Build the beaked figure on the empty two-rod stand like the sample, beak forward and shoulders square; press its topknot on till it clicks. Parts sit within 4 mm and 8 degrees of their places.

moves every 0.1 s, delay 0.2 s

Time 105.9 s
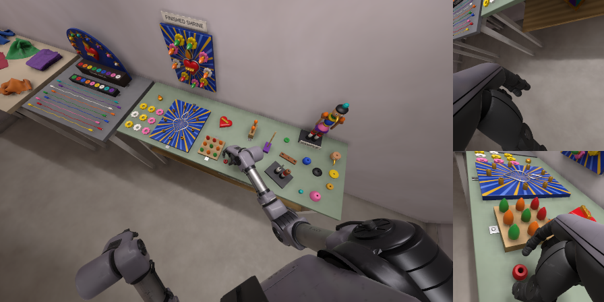C566 R501710331470593478453505588025t515519624i523574625m505543574r489540566l473538559e555655245 L414668224492590457543464417096t515512623i526395624m505394625r484394622l460398603e468654169 E472566

R495510507
R496515506
R498518503501501500500
R500519500
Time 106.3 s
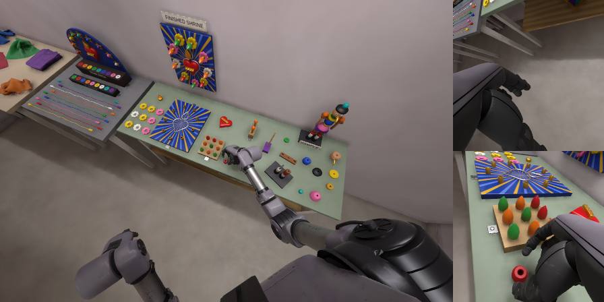C566 R499713333470593478452505588025t515519624i523574625m505543574r489540566l473538559e554655247 L414668224492590457543464417096t515512623i526395624m505394625r484394622l460398603e468654169 E472566

R500516500500500500500
R500509501
hold
R500500499
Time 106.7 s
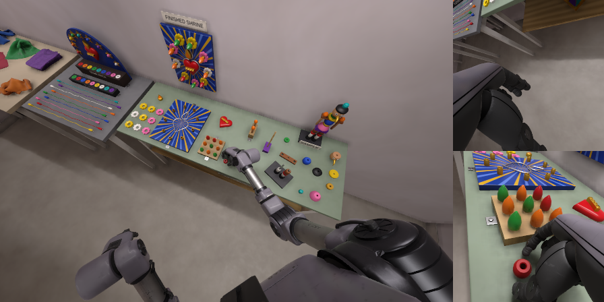C566 R499720333470593479453505588025t515519624i523574625m505543574r489540566l473538559e553654249 L414668224492590457543464417096t515512623i526395624m505394625r484394622l460398603e468654169 E472566

hold
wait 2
Rt500503500i500497500
Rt500505500i500496500
Ri500496500
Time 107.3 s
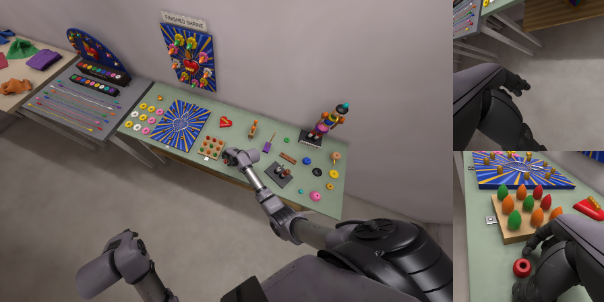C566 R499720333470593479453505588025t515519624i523574625m505543574r489540566l473538559e553654249 L414668224492590457543464417096t515512623i526395624m505394625r484394622l460398603e468654169 E472566

Rt500504500i500496500
Rt500504500i500496500
Ri500496500
Rt500504500i500496500
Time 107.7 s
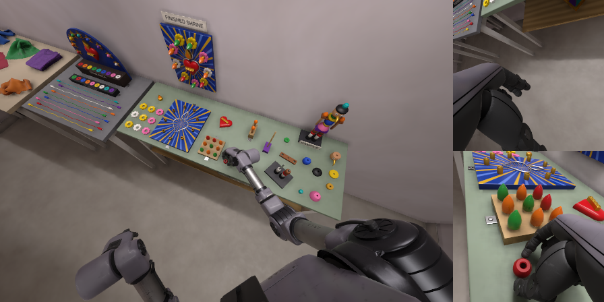C566 R499720333470593479453505588018t515523624i522569625m505543574r489540566l473538559e553654249 L414668224492590457543464417096t515512623i526395624m505394625r484394622l460398603e468654169 E472566

Rt500504500i500496500
Rt500501500i500499500
Rt501505499i500494498m500500499r500500499
Rt501510497i499489496m500500497r500500497l500500497
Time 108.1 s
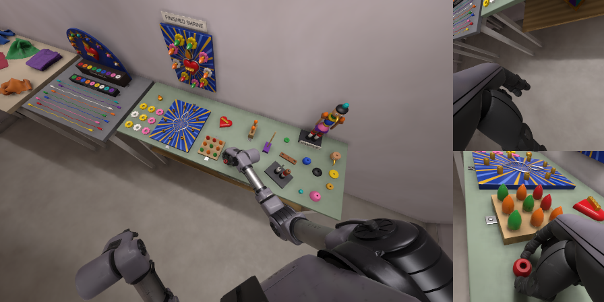C566 R499720333470593479453505588013t515527624i522566626m505543574r489540566l473538559e553654249 L414668224492590457543464417096t515512623i526395624m505394625r484394622l460398603e468654169 E472566

Rt502513496i499487495
R501496500t502513496i499488496m500500497r500500497
R502487500500499500500t502514497i499488497m500500497r500500497l500500498
R509479499500495500500m500500497l500500498
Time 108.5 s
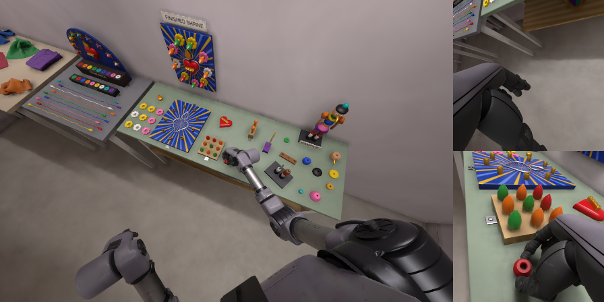C566 R499720333470593479453505588011t514528624i522564625m505544571r489540563l473538557e553654249 L414668224492590457543464417096t515512623i526395624m505394625r484394622l460398603e468654169 E472566

R520474497500489500500t503513497i499487496m500500497r500500497l500500498
R529472495500485500500
R534471493500483501500m500500497r500501497l500501498
R536472492499483501500
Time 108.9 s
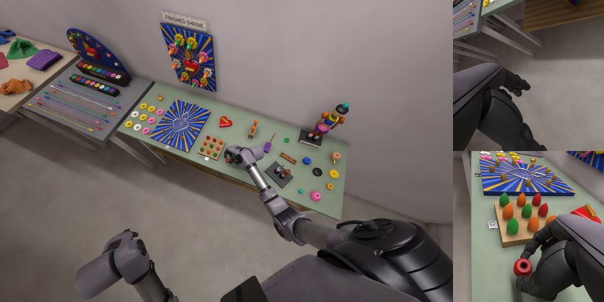C566 R504712333472593477446504584010t513529624i522565625m505544568r489540560l473538555e559655249 L414668224492590457543464417096t515512623i526395624m505394625r484394622l460398603e468654169 E472566

R538472492499482500500m500500497l500501498
R540472492500482500500m500501498r500501499l500501498
R540474493499483500500
R541475492499482500500
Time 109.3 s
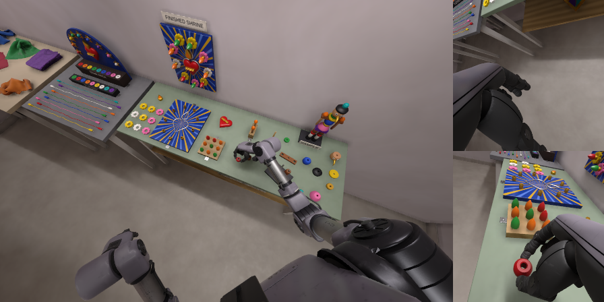C566 R519700329479593471426504567010t514529624i522564625m505544565r488541557l473539552e579653253 L414668224492590457543464417096t515512623i526395624m505394625r484394622l460398603e468654169 E472566

R541475492499482501500
R542477491499482501500
R543480491499482500500
R544483491499482500500
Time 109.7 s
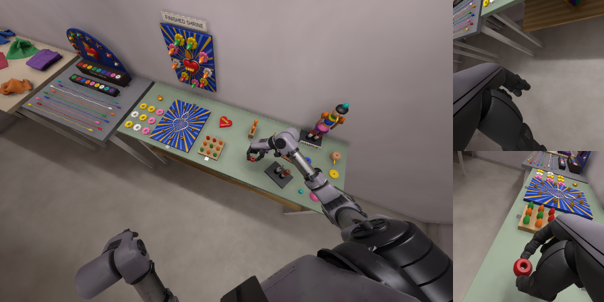C566 R537688325487593466411504546011t514529624i522564625m505545563r488542556l472540551e603643260 L414668224492590457543464417096t515512623i526395624m505394625r484394622l460398603e468654169 E472566

R545487491499483500500
R545493492500484500500
R544498491500484500500
R538504492499485500500
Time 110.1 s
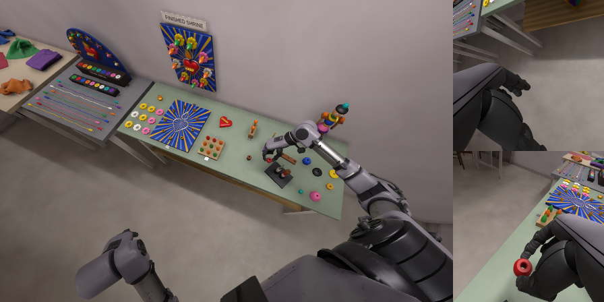C566 R556681321497593463402505520011t514529624i522564625m505545563r488542556l472540551e623624267 L414668224492590457543464417096t515512623i526395624m505394625r484394622l460398603e468654169 E472566

R526509495499488500500t505513497m500501499r500501499l500501500
R513509497500493500500
R505505498500497500500
hold
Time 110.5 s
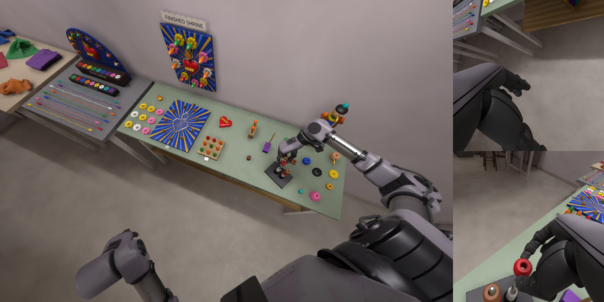C566 R573682318504593463400504499011t514529624i522564625m505545563r488542556l472540551e629614270 L414668224492590457543464417096t515512623i526395624m505394625r484394622l460398603e468654169 E472566

hold
Rt502513496
hold
hold
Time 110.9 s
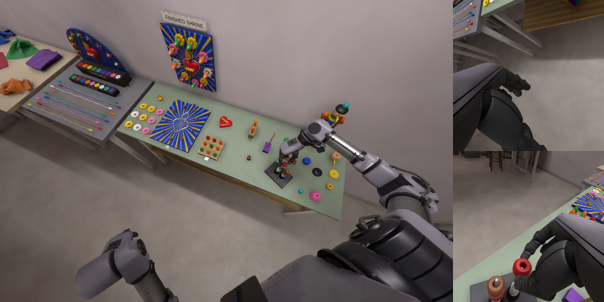C566 R574684318505593464400504496012t516528624i522564625m505546562r488543555l472541551e629615269 L414668224492590457543464417096t515512623i526395624m505394625r484394622l460398603e468654169 E472566

R500502501
R499505501
R499506500
R500506500
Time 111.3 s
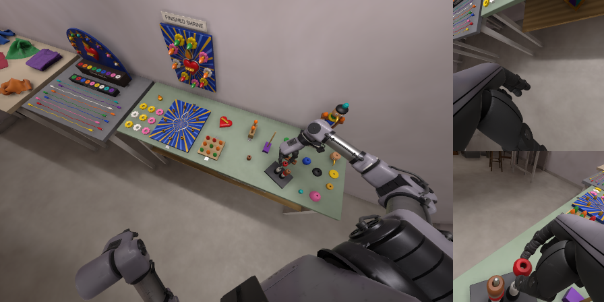C566 R574684318505593464400504497012t515528624i522564625m505546562r488543555l472541551e629615269 L414668224492590457543464417096t515512623i526395624m505394625r484394622l460398603e468654169 E472566

R501507500
R500509500
R499513500
R500517500
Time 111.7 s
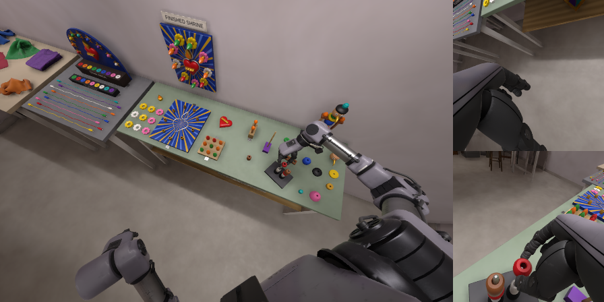C566 R574687318505593463400504497012t515528624i522564625m505546562r488543555l472541551e627619269 L414668224492590457543464417096t515512623i526395624m505394625r484394622l460398603e468654169 E472566

R500522500
R500526500
R499524500
R500518500
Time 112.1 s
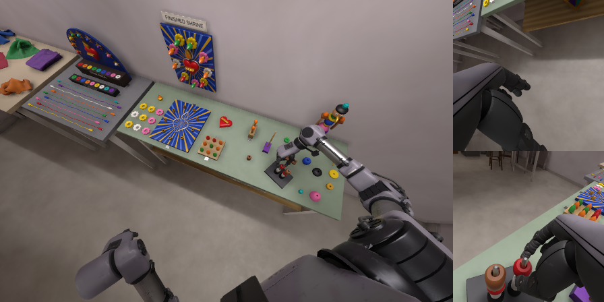C566 R574696318505593463400504497012t515528624i522564625m505546562r488543555l472541551e622625267 L414668224492590457543464417096t515512623i526395624m505394625r484394622l460398603e468654169 E472566

R500510500
R500504500
hold
hold
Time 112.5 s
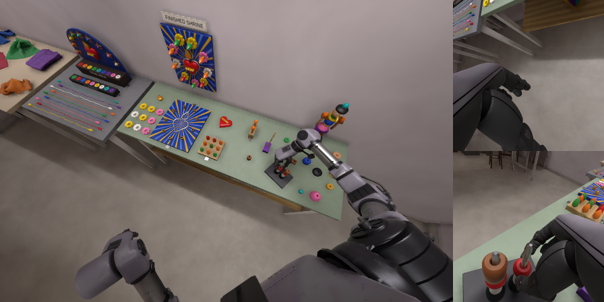C566 R574702318505593463400504497012t515528624i522564625m505546562r488543555l472541551e616631266 L414668224492590457543464417096t515512623i526395624m505394625r484394622l460398603e468654169 E472566

R500500500t501510498i499490497
R500501500t501503499i500497499
Rt500499500i500501500
hold
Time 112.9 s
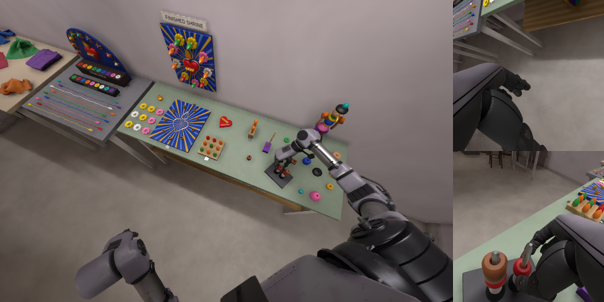C566 R574702318505593464400504497012t515528624i522564625m505546562r488543555l472541551e616631266 L414668224492590457543464417096t515512623i526395624m505394625r484394622l460398603e468654169 E472566

Rt500499500i500501500
R500499501
R499493507t500497500i500503500
R496485514500501500500t501494500i501506500m500499503r500499503l500499502
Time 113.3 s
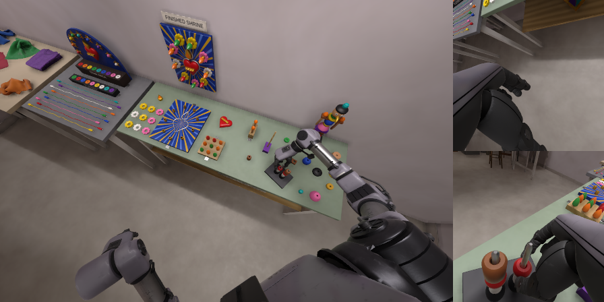C566 R574703318505593464400504497015t515526624i522566625m505546562r488543555l472541551e616632266 L414668224492590457543464417096t515512623i526395624m505394625r484394622l460398603e468654169 E472566

R491477519500507500500t500494500i500507500m500499506r500499505l501498505
R486473519501513500500t500495500r500499505l501498506
R480473515501516500500m500500506r500499506l500498505
R474475511501517501500m500500505r500499505l500499504
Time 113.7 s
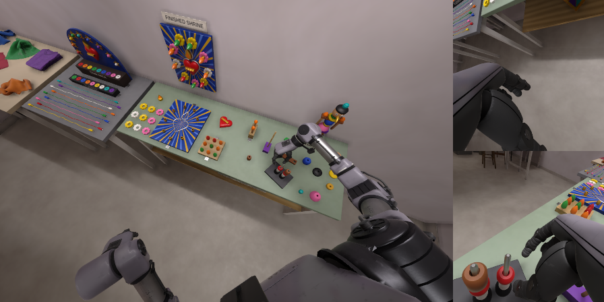C566 R571695324503593464400505504023t515521624i523573625m505544567r488542559l473539554e616630269 L414668224492590457543464417096t515512623i526395624m505394625r484394622l460398603e468654169 E472566

R470481511502517500500m500499505r500499504
R467488512502517500500
R465499512501518501500r500499501
R466510512501518500500
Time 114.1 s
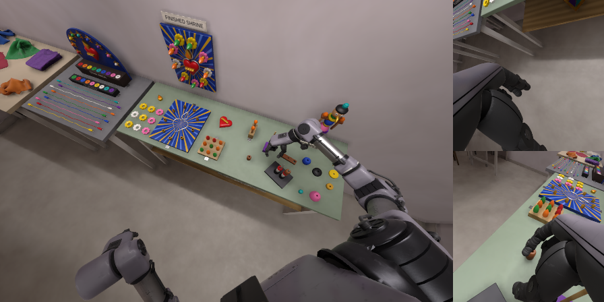C566 R559685330494594466404505529025t515519624i523574625m505544573r489541565l473537559e619627269 L414668224492590457543464417096t515512623i526395624m505394625r484394622l460398603e468654169 E472566

R470522510502518500500
R475530508502517499500
R481533506502517499500
R483534505502517499500
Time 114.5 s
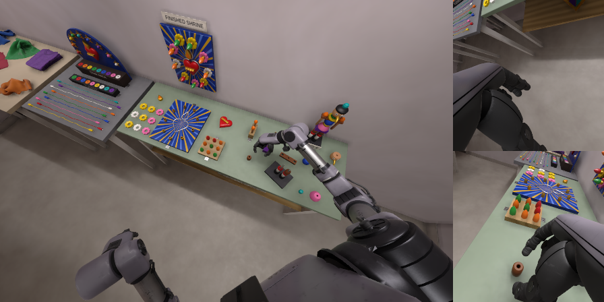C566 R545691335485594471416503553025t515519624i523574625m505543574r489540566l473537559e608638265 L414668224492590457543464417096t515512623i526395624m505394625r484394622l460398603e468654169 E472566

R489530502501514499500
R493525501501511499500
R497514501
hold
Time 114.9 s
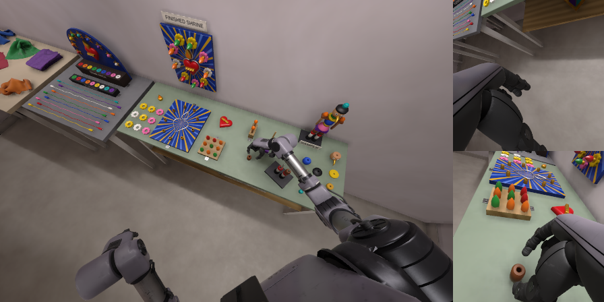C566 R538704337480595476430503571025t515519624i523574625m505543574r489540566l473537559e594647258 L414668224492590457543464417096t515512623i526395624m505394625r484394622l460398603e468654169 E472566

hold
hold
R496506503
R493511506
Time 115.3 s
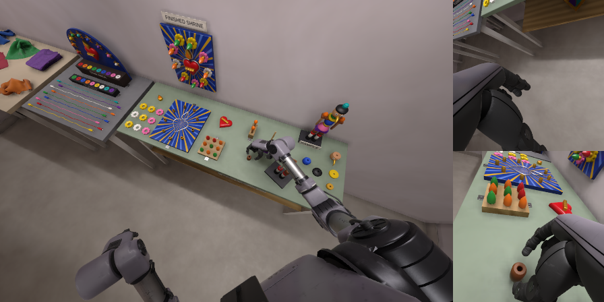C566 R537707337480595477432503573025t515519624i523574625m505543574r489540566l473537559e592649256 L414668224492590457543464417096t515512623i526395624m505394625r484394622l460398603e468654169 E472566

R494515505
R498518502
R499519500
R500516500
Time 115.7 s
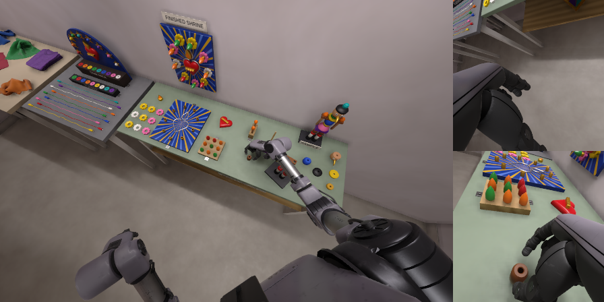C566 R535712339480595477432504573025t515519624i523574625m505543574r489540566l473537559e587650258 L414668224492590457543464417096t515512623i526395624m505394625r484394622l460398603e468654169 E472566

R500510500
hold
hold
hold
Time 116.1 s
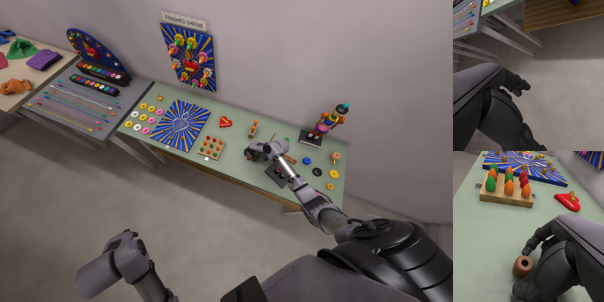C566 R535718339480595477432503573025t515519624i523574625m505543574r489540566l473537559e584650258 L414668224492590457543464417096t515512623i526395624m505394625r484394622l460398603e468654169 E472566

Rt500503500i500497500
Rt500504500i499495500
Rt500504500
Rt500504500i499495500
Ri499495500
Rt500503500i499495500
